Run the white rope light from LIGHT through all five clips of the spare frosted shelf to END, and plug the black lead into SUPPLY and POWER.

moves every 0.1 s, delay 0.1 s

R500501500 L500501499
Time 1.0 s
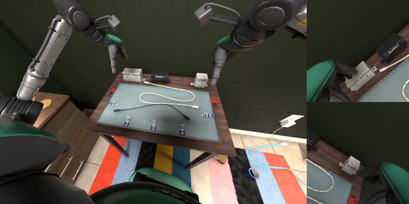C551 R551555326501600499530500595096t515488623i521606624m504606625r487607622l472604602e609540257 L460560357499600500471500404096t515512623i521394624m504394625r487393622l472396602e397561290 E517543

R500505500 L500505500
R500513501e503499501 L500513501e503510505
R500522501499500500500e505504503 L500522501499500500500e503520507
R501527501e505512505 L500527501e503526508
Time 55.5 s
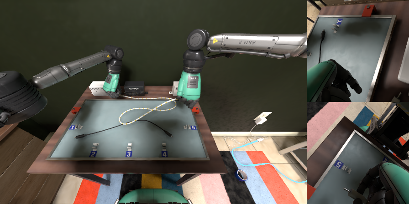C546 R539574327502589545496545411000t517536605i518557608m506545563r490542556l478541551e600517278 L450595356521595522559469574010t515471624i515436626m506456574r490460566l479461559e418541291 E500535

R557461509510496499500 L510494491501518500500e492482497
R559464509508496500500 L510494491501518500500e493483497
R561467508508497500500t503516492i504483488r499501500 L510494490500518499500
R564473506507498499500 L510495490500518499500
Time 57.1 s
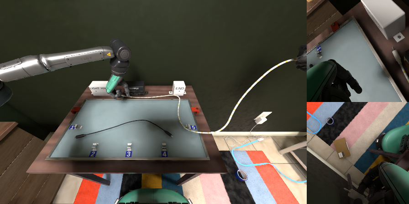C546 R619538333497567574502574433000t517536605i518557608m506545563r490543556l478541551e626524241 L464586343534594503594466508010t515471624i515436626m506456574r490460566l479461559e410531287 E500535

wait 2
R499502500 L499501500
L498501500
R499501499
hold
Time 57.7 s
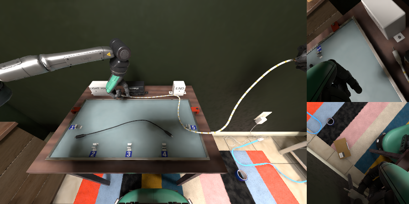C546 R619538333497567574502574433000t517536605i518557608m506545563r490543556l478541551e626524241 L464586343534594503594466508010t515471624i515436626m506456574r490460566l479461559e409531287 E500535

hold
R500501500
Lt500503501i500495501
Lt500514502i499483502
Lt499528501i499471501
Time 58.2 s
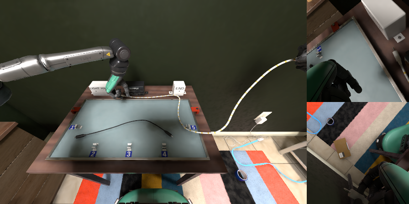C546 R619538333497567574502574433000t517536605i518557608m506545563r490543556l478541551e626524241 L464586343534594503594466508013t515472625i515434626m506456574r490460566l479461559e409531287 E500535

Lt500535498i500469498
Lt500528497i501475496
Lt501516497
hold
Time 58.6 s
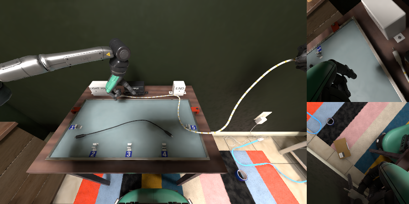C546 R619538333497567574502574433000t517536605i518557608m506545563r490543556l478541551e626524241 L464586343534594503594466508067t515509624i515398625m506456574r490460566l479461559e409531287 E500535

Rt504515492i504483487
Li500499500
hold
hold
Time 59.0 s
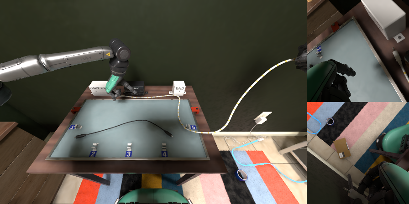C546 R619538333497567574502574433000t518536605i519557607m506545563r490543556l478541551e626524241 L464586343534594503594466508072t515512623i515394624m506456574r490460566l479461559e409531287 E500535

L507501501500504500500t500495501i500502500
L514502502501509501500t500489501i500507502
L521503503501514501500t500486501i500512502
L525503504501517501500t500488497i500515498
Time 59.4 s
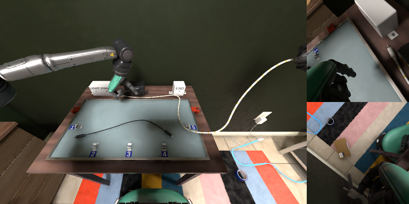C546 R619538333497567574502574433000t518536605i519557607m506545563r490543556l478541551e626524241 L467586343534594500594466500062t516504624i515399625m506456574r490460566l479461559e411531288 E500535

L527503505501518502500t499489491i499512495
L527504505501518502500t500487483i499510488
L527504505501518501500i501511484
L527504505500518501500t501490490i502510488
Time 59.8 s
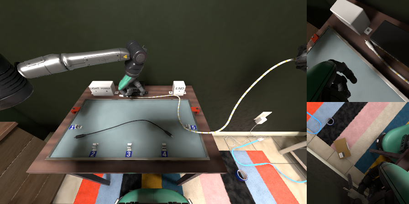C546 R619538333498567574502574433000t518536605i519557607m506545563r490543556l478541551e626524241 L478587345530595493592469475036t516487613i515417617m506456574r490460566l479461559e419531291 E500535

L527503505501518501500t501489496i502510494
L527503505501518501500t501490499i501510499
L527503505501518501500t501490500i501512500
L527504504501518501500i501505500
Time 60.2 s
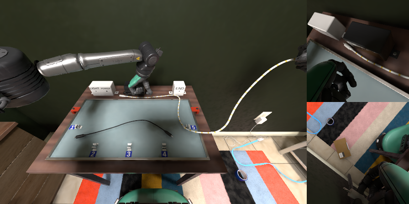C546 R619538333498567574502574433000t518536605i519557607m506545563r490543556l478541551e626524241 L490588347526596486582471452017t517475606i517431608m506456574r490460566l479461559e427531294 E500535

L527504505501518501500i501505500
L526504506501518501500t500496500i500503500
L524506507501518501500t500502499i501506498m500500499r500500499l500500499
L523508509501518501500t500503500i500502500m500500501r500501500l501500500
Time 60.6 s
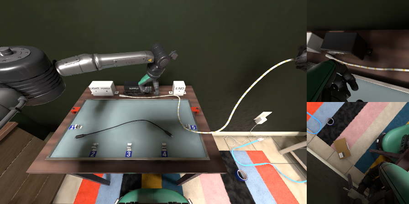C546 R619538333497567574502574433000t518536605i519557607m506545563r490543556l478541551e626524241 L501589349519596481567473431007t517469607i518437608m506456574r490460566l479461559e436531295 E500535

L521509511502518501500t500499500
L520510512502518500500t501493498i501505498m500500499r500500499l500500499
L517512514502518500500t500499500i500499500m499500500r500499500l500500501
L516513516502518500500t500499500m499500500l500500501
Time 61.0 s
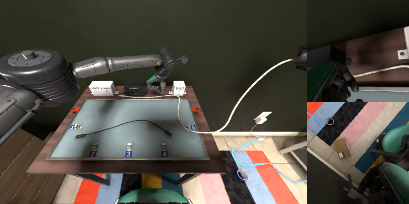C546 R619538333497567574502574433000t518536605i519557607m506545563r490543556l478541551e626524241 L509593354512597478547475415003t518467606i519441607m506457574r490460565l479461559e443533296 E500535

L514515517502518500500m500500501r500500501l500500501
L513516518502518500500
L513517519502518500500
L512516519502517500500
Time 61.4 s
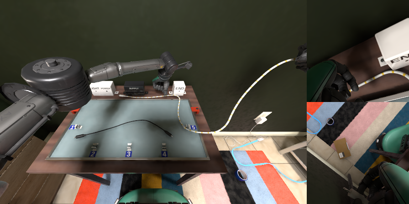C546 R619538333497567574502574433000t518536605i519557607m506545563r490543556l478541551e626524241 L515599362505597478523477405005t517467606i518438608m506457574r490460566l478461560e450537296 E500535

L510514516502514500500e516512497
Rt503515493 L508511512502511500500
L504507507501506500500
L502503503
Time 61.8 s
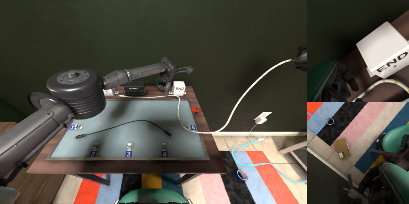C546 R619539333497567574502574433000t518536605i519557607m506545563r490543556l478541551e626524241 L519604368500598479504479402005t517467606i518438608m506457574r490460566l478461560e458543295 E500535

hold
hold
L502511502502497500500
L504519504504494500500
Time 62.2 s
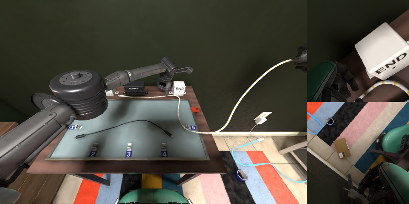C546 R619539333497567574502574433000t518536605i519557607m506545563r490543556l478541551e626524241 L519605368500598479504479402005t517467606i518438608m506457574r490460566l478461560e459543294 E500535

L505521503503495500500
L502516502502497500500
L501512500e501507499
L500508500e499506500
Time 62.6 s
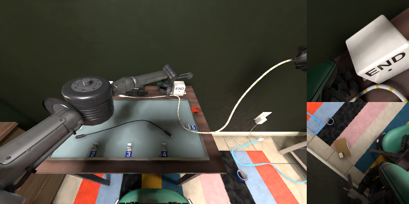C546 R619539333497567574502574433000t518536605i519557607m506545563r490543556l478541551e625524241 L520612370501599483510483402005t517467606i518439607m506457574r490460566l478461560e463547293 E500535

hold
Li499499502
L500507499
Li499498503
Lt500498500i499500502
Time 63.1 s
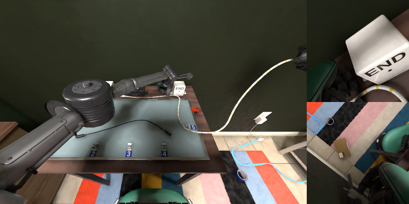C546 R619538333497567574502574433000t518536605i519557607m506545563r490543556l478541551e626524241 L520612370502599484510484402004t517467606i518440606m506457574r490460566l478461560e463548293 E500535

L500506499499500500500t500495500i500503502
L500505498500500500500
L500505497501500500500i500503501
L500506497502500501500i500504501
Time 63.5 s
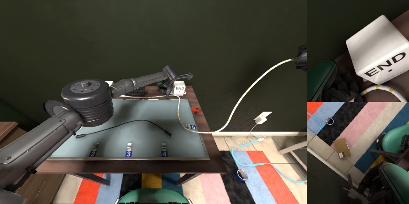C546 R619538333497567574502574433000t518536605i519557607m506545563r490543556l478541551e626524241 L520612370502599486510485402000t517463606i519442607m506457574r490460566l478461560e462548293 E500535

L500505498502500501500t500499500
L500505498501500500500t500498500i500503501
L500505499500500500500t500497500i500503501
L500504499t500496500i500503501
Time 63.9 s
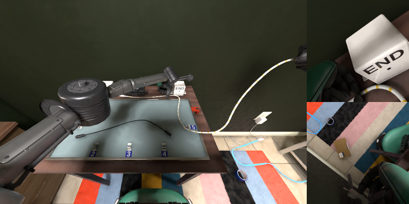C546 R619538333497567574502574433000t518536605i519557607m506545563r490543556l478541551e626524241 L520612370502599489511489401000t518462607i519445607m506457574r490460566l478461560e460548294 E500535

L500500498t500498500i500501501
L500495498t501493495i501506497m500500499r500500499l501500499
L499487499t502485490i503513492m500500497r500500497l501500497
Rt503515493i504483486 L498478499t503480485i504518487
